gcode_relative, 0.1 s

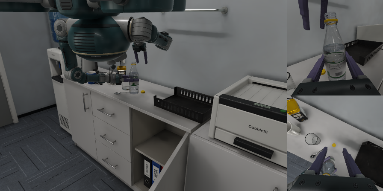R 425 -66 1037, 36 -3 -93, -8 -100 0, 52. L 347 -51 939, 49 -87 -7, -87 -49 0, 59. Camera -889 -497 1357, 88 28 -38, 30 -95 0

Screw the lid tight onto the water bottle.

T1 G91 G1 X0.0 Y0.1 Z-21.3
T2 G91 G1 X1.7 Y13.4 Z4.6 A0.0 B0.0 C0.0 S57.2
